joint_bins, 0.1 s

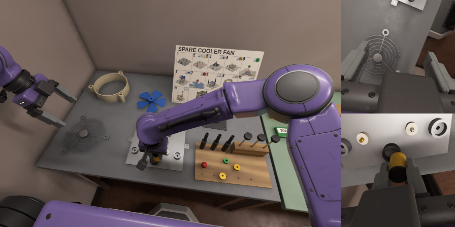R joints 110 -7 60 99 -54 -67 114, 341 98 87, 0 -1 -100, 0 -100 1, 29. L joints 151 104 49 116 -27 -127 -12, 382 397 272, 6 -37 -93, -99 -17 1, 94. Torso joints 775. Base. Head 8 54. Camera 123 11 681, 58 8 -81, 13 -99 0

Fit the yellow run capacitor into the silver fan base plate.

125 127 126 127 125 129 128 56 128 128 128 128 128 128 128 255 128 128 128 128 128 128
